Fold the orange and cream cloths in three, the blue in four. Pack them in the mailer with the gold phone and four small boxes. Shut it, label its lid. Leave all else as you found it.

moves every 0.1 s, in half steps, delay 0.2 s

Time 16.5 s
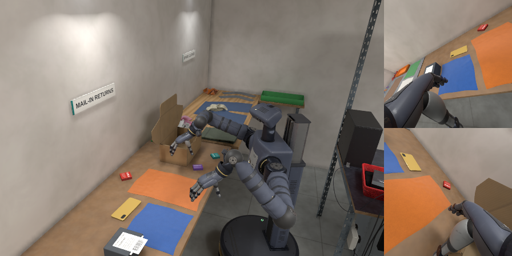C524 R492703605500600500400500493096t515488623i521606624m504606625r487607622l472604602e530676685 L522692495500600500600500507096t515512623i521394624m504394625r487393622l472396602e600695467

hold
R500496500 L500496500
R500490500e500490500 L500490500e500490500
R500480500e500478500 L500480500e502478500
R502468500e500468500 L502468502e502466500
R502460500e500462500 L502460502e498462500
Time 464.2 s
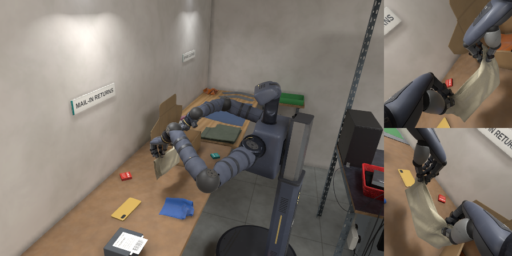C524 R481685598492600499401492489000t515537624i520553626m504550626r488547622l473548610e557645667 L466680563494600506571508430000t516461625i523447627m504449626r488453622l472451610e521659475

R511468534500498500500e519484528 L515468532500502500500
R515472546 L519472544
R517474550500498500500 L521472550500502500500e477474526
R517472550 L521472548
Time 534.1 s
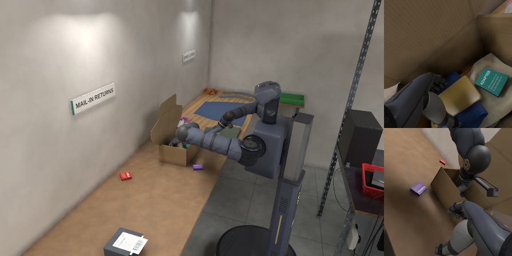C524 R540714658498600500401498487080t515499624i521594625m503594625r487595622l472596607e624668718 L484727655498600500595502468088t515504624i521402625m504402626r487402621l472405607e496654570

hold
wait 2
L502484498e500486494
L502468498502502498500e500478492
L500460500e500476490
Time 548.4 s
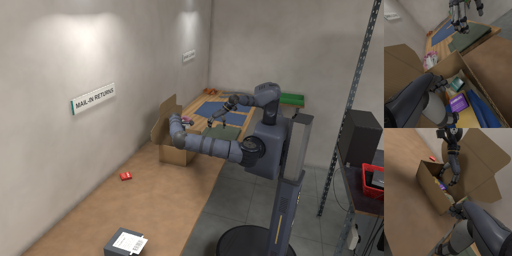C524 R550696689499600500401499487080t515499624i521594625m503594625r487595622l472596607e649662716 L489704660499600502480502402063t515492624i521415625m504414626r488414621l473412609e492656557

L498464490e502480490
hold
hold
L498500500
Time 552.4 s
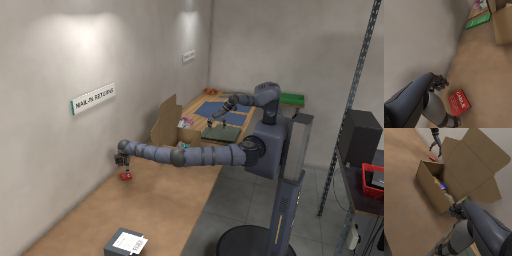C524 R550696689499600500401499487080t515499624i521594625m503594625r487595622l472596607e649662716 L411720589499600501541502409080t515500624i521406626m504406626r487405622l473408608e491667532

hold
L500516502r500501500
L502532502t500499500i500501500m500501500l499497499
L504540504
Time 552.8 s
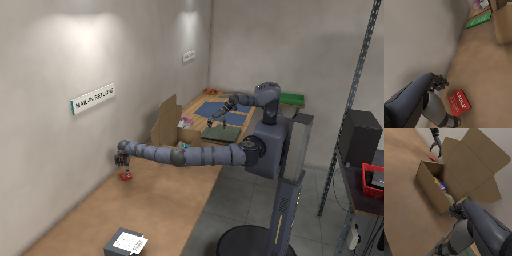C524 R550696689499600500401499487080t515499624i521594625m503594625r487595622l472596607e649662716 L411720589499600501542502409080t515500624i521406626m504406626r487405622l473408608e491667532

L504538502500498498500
L502530502
L500522502500500500500
L500518500
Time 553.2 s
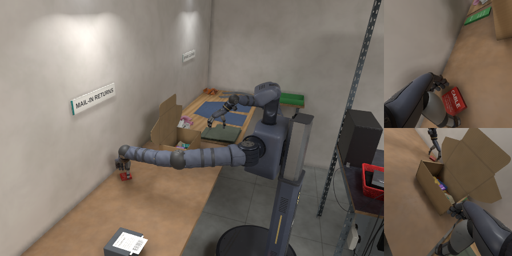C524 R550696689499600500401499487080t515499624i521594625m503594625r487595622l472596607e649662716 L412728589500600501543501409078t515500624i521407626m504407626r487406622l472405607e491671533

L500518498
L500512498
hold
hold
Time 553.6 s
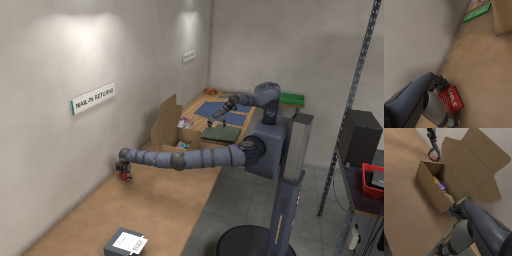C524 R550696689499600500401499487080t515499624i521594625m503594625r487595622l472596607e649662716 L412733590500600501542501409078t515500624i521407626m504407626r487406622l472405607e491674534

hold
Lt500494500i500504500m500505500r500505500l501504502
hold
Lt500494500i500504500m500505500r500505500
Lt500494500i500504500m500505500r500505500l500507501
Lt500495500i500504500m500505500r500505500l500507501
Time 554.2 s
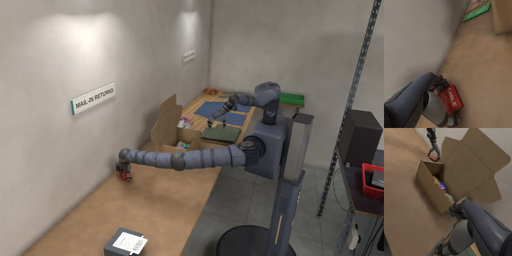C524 R550696689499600500401499487080t515499624i521594625m503594625r487595622l472596607e649662716 L412733590500600501542501409069t515494624i521410626m504411626r488411622l473409608e491674534

Lt500495500i500504500m500505500r500505500l500506500
Lt500495500i500504500m500505500r500505500l500504500
Li500504500m500505500r500505500l500504500
Lt500501500i500505500m500500499r500505500l500505500
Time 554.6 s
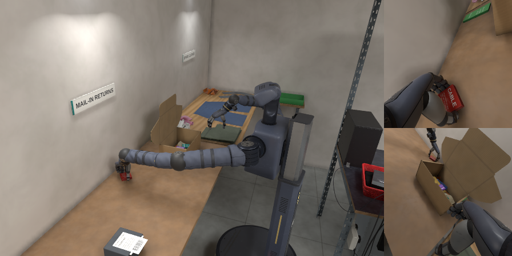C524 R550696689499600500401499487080t515499624i521594625m503594625r487595622l472596607e649662716 L412733590500600501542501409059t515489624i521415626m504416626r488416622l473417609e491674534

Li500505500r500499500l500505500
Lt500498500i501500500m500501500r500500499l500501500
Lt500491500i500501500m500503500r500501500
Lt501486500i500503500m500504500r500501500
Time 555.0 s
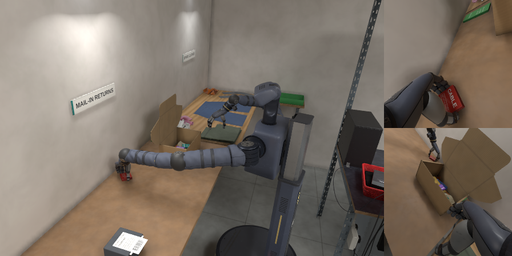C524 R550696689499600500401499487080t515499624i521594625m503594625r487595622l472596607e649662716 L412733590500600501542501409059t515491624i521419626m504417625r487418621l473422609e491674534

Lt501486499i500505499
Li500506499m500505499r500502500l500501500
hold
Lt500489499
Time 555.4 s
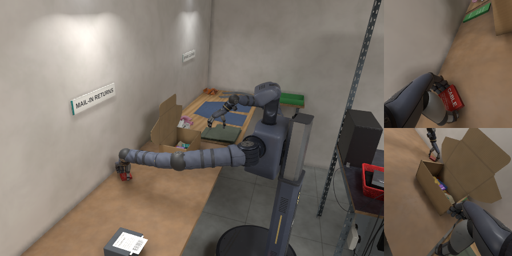C524 R550696689499600500401499487080t515499624i521594625m503594625r487595622l472596607e649662716 L412733590500600501542501409056t516488625i521418625m504418625r487418622l473421609e491674534

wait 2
L502486500e500486492
L504474498e498478486
L504468496
L510466496
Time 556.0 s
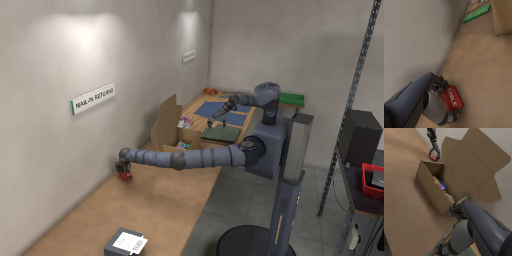C524 R550696689499600500401499487080t515499624i521594625m503594625r487595622l472596607e649662716 L412730589499600501542501409055t516488624i521418625m504418625r487418622l473422609e491671533

L528456485500498500500
L545442473502494500500
L559438467502490500500
L561438469500490500500
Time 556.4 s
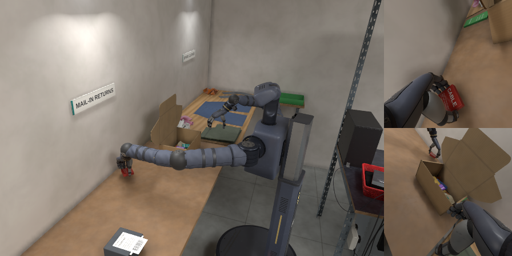C524 R550696689499600500401499487080t515499624i521594625m503594625r487595622l472596607e649662716 L418721586499600501544502410055t516488624i521418625m504418625r487418622l473422609e492665520

L561438473500492500500t499488499e530460425
L562440477500490498500
L568450493500486498500
L576460510500480498500
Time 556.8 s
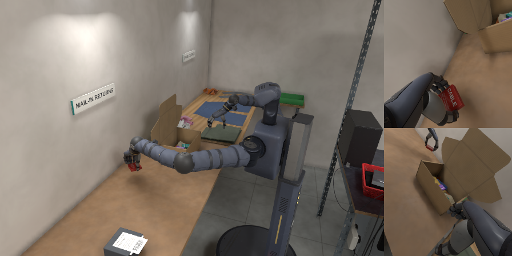C524 R550696689499600500401499487080t515499624i521594625m503594625r487595622l472596607e649662716 L429709581498600502550502413055t516488625i521418625m504418625r487418622l473422609e497659506

L580464520500478500500
L580466522500478500500
L580466522500476498500
L579468526500476498500
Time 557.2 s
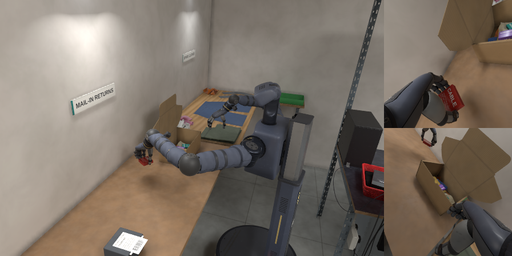C524 R550696689499600500401499487080t515499624i521594625m503594625r487595622l472596607e649662716 L448699583498600502564503423055t515488625i521418625m504418625r487418622l473422609e504654495

L561478545500480498500
L543490567500484498500e477472544
L534498577500486498500e471468561
L532498577500488500500
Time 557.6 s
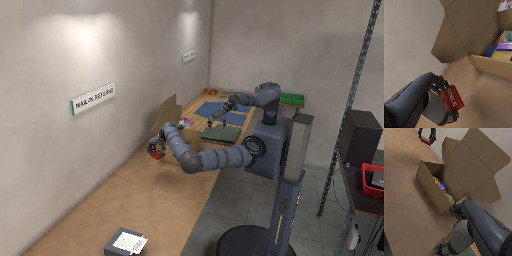C524 R550696689499600500401499487080t515499624i521594625m503594625r487595622l472596607e649662716 L460694590498600502574502433055t515488625i521418625m504418625r487418622l473422609e505651495

L534498577500488500500
L536498575500486500500
L534498575500486500500e480474580
L534496577500486500500e484474582
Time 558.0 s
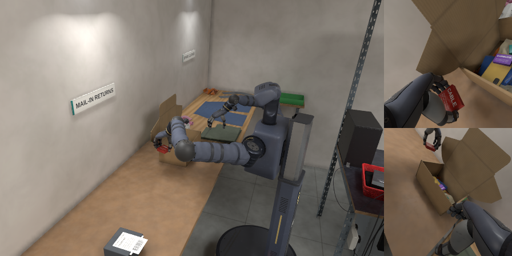C524 R550696689499600500401499487080t515499624i521594625m503594625r487595622l472596607e649662716 L467694607498600501580502440055t515488625i521418625m504418625r487418622l473422609e498646509

L534496577500486500500e488478586
L534498575500486500500e492484586
L525506567502488500500e496490578
L519514562502490500500e497498570
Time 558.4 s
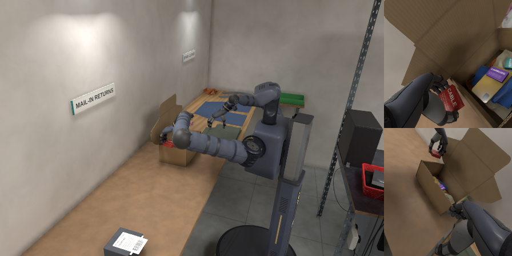C524 R550696689499600500401499487080t515499624i521594625m503594625r487595622l472596607e649662716 L476694626498600500587502450055t515488625i521418625m504418625r487418622l473422609e494640532

L517520558500492500500t498488499i499506500m501505500r501503500e501498570
L517520558500492500500
L517518558500490500500
L517520554500490500500
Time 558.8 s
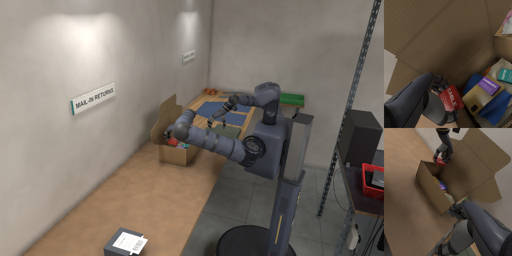C524 R550696689499600500401499487080t515499624i521594625m503594625r487595622l472596607e649662716 L479697637498600501590502456055t515488625i521418625m504418625r488418622l473422609e494639544

L511534534
L502548512
L498556500502498500500
L500556500e496522510
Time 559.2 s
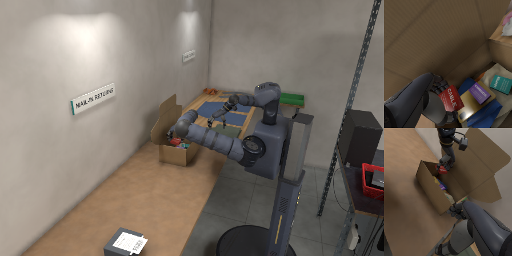C524 R550696689499600500401499487080t515499624i521594625m503594625r487595622l472596607e649662716 L482703647498600500592502461055t514488625i521418625m504418626r488418622l473422609e495641556

L502554502t500488499i500505500
L500552502500498502500
L500540500
L500524498500500500500
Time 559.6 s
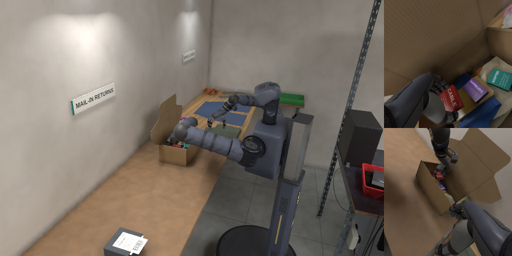C524 R550696689499600500401499487080t515499624i521594625m503594625r487595622l472596607e649661716 L482715647498600501592502462055t514488625i521418625m504418626r488418622l473422609e494647558

L500516498
L500518500
L500518500
L500516500
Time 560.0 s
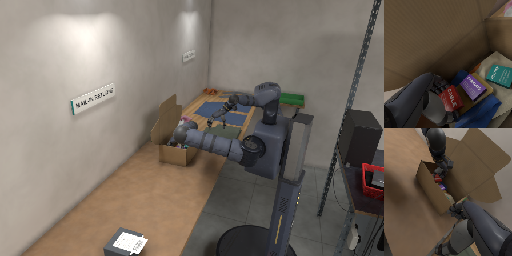C524 R550696689499600500401499487080t515499624i521594625m503594625r487595622l472596607e649661716 L482721647498600501592502462055t514488625i521418625m504418626r488418622l473422609e494651559

L500516500t501488499
L500516500
L500510500
hold
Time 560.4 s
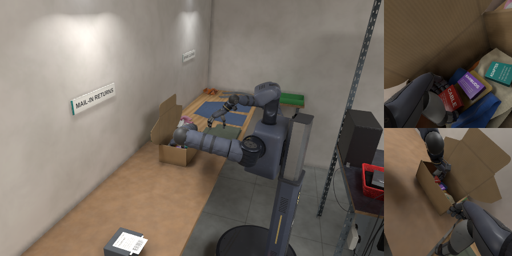C524 R550696689499600500401499487080t515499624i521594625m503594625r487595622l472596607e649661716 L482725647498600501592502462055t515488625i521418625m504418626r488419622l473422609e493653560

hold
L502504498
L502506498
L500506498
hold
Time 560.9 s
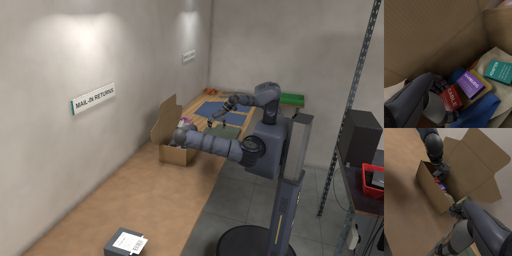C524 R550696689499600500401499487080t515499624i521594625m503594625r487595622l472596607e649661716 L482726647498600501592502462055t516489625i521418625m504419626r488419622l473422609e493654560

hold
L500500500
hold
hold
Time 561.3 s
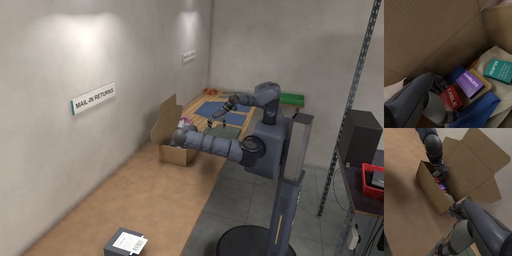C524 R550696689499600500401499487080t515499624i521594625m503594625r487595622l472596607e649661716 L482727647498600501592502462055t516488625i521418625m504419626r488419622l473422609e493655560

hold
L500500500498500500500
Lt500492499i500503500m500503499r500501500
L500500500500500500500t500498500i500501500m500501500
Lt500501500i500499500m500499500r500499500l500499500
Lt500502500i500497500m500497500r500497500l500497500
Lt500503500i500496500m500496500r500496500l500496500
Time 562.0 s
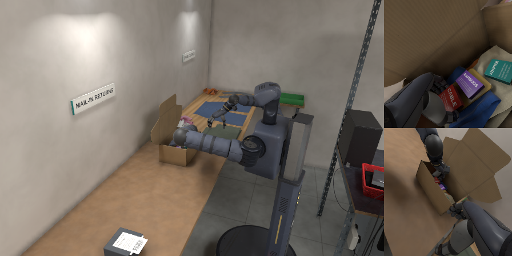C524 R550696689499600500401499487080t515499624i521594625m503594625r487595622l472596607e649661716 L482727647498600500593502462057t516489624i521418626m504418626r488419622l473422609e493655560

Lt500505500i500495500m500494500r500494500l500493500
Lt500506500i500494500m500494500r500493500l500489499
Lt499505500i500496500
hold
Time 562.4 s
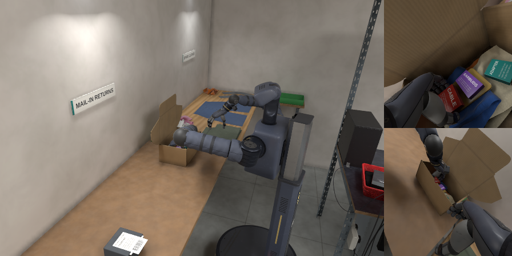C524 R550696689499600500401499487080t515499624i521594625m503594625r487595622l472596607e649661716 L482727647498600500592502462066t516493625i521413626m504413626r488413622l473415609e493655560

hold
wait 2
L500484500t500499500e502486500
L500466500e502478496
L502458500e502476492
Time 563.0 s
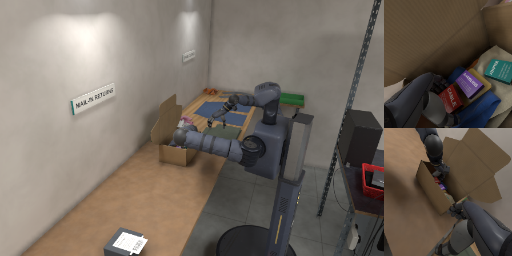C524 R550696689499600500401499487080t515499624i521594625m503594625r487595622l472596607e649661716 L482727647498600500592502462073t515497625i521410626m504410626r488409622l473408608e493655560

L502458498e502478492
L500448496500502500500e504470490
L500438494
L502432494500504500500l500499500
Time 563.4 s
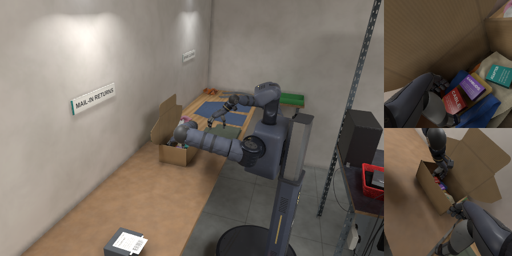C524 R550696689499600500401499487080t515499624i521594625m503594625r487595622l472596607e649662716 L482717647498600501592502462072t515497625i521410626m504410626r488409622l473408608e494648559

L504432494500506500500
L502432492
L504436488500504500500t500497500i500503500m500503500r500503500l500502501e506466480
L509450468500508500500t500496500i500501500m500501500e503468458
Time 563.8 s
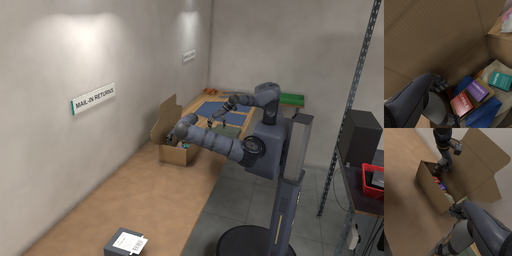C524 R550696689499600500401499487080t515499624i521594625m503594625r487595622l472596607e649662716 L483703646498600501591502459072t515497625i521410626m504410626r488409622l473408608e495641555

L513464444502510502500t500498500i500502500m500503500l500503501
L515470430502510504500t500498500m500501500r500503500l500503500
L515470428502510504500t500494500i500504500m500502499r500505500l500505500
L517472430502510504500t500496500i500504500m500505500
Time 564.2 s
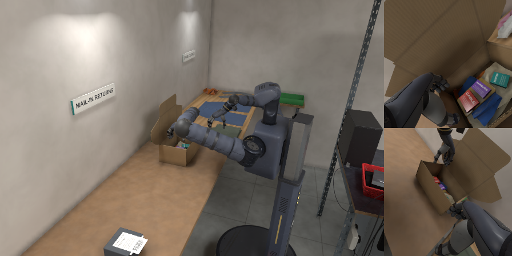C524 R550696689499600500401499487080t515499624i521594625m503594625r487595622l472596607e649662716 L485693637497600502589504454067t515494625i521412626m504412626r488412622l473411609e495636542

L517472432502510504500t500496500i500504500m500505500r500505500l500504500
L517470432500510504500t500496500i500504500m500505500r500504500l500503500
L515474434500510502500i500504500m500504500
L509484458t499500500i500501500m500501500
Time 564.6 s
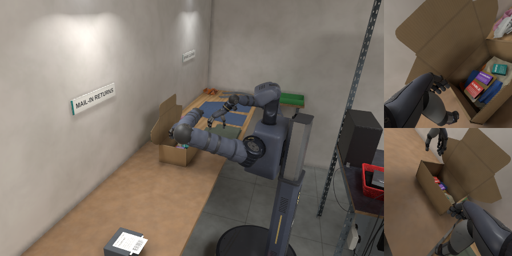C524 R550696689499600500401499487080t515499624i521594625m503594625r487595622l472596607e649662716 L488686622493600504585508447058t515489625i521416626m504417625r488418622l473416609e497636525

L504496486500502500500t500495500i500503500m500502500
L500500502t500499500
Lt500496500
Rt500499500i500502500m501502500r500501500l500501499 L500494498t500501500e504492496
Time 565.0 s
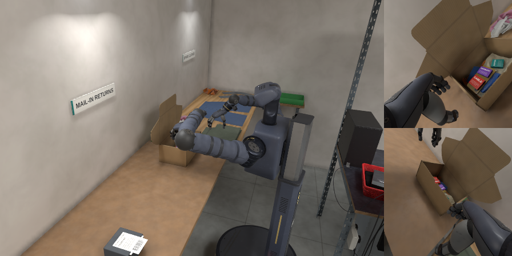C524 R550696689499600500401499487080t515499624i521594625m503594625r487595622l472596607e649662716 L490684614493600505582509444051t515486625i521419626m504420625r488420622l473418609e498637518

R498498498500496500500 L504468484504502506500e512488478
R496496500500492500500t500498500i500502500m500503500r500502500l500502499 L507440472508506512500e519488458
R494496502500490502500 L509426466510506514500e523490448
R494498502500490502500t500498500i500502500m500502500r500503500l500505498 L509424466510506514500e523492450
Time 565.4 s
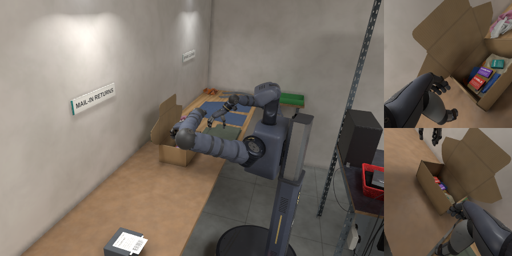C524 R549696689499600500401499485082t515498624i521596625m504595625r487596622l473594607e649662717 L490679613490599507581512443050t515485625i521421626m504420625r488420622l473418609e500635514

R494498502500490500500 L507426468510506514500e523496452
R494498504500492500500t500497500i500503500m500502500r500503500l500504498 L507426468510506514500e523498454
R494498504500492500500m500502500 L509426466510506512500e523502456
R496496502500490500500t500497500i500503500m500503500r500503500l499503499 L509426466510506514500e523502460
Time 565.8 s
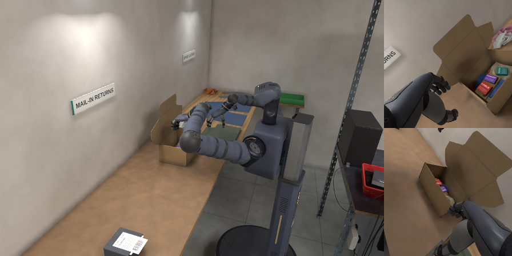C524 R548695689498600499403498477087t515496624i521598625m504598625r487599622l473598606e648662717 L491663606480597515577525441050t515485625i521421626m504420625r488420622l473418609e505634503

R496496502500490500500l499503499 L503424472512504518500e521500468
R494496502500490500500t501497500i500503500m500503500r500503500l499504498 L500418480516502520500e519498474
R492496502500490500500l500502499 L498418484518500520500
R492496502500490500500t500497500i500502500m500504500r500503500l500503499 L498418484518500522500
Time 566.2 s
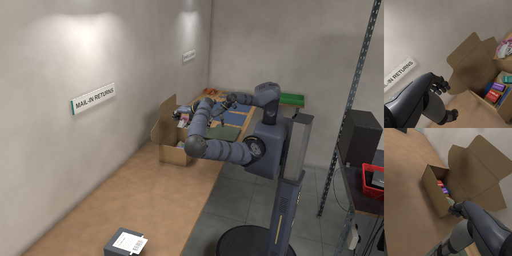C524 R547695690498600499404498471093t514493624i521601625m504600625r487601622l472600605e647662717 L492648600471593523571537441050t515486625i521421626m504420625r488420622l473418609e509634497

R492496502500488500500 L498418484516500522500
R494496502500490500500t500499500m500502500 L498424484516500520500
R496498502500494500500 L498454490510500512500
hold
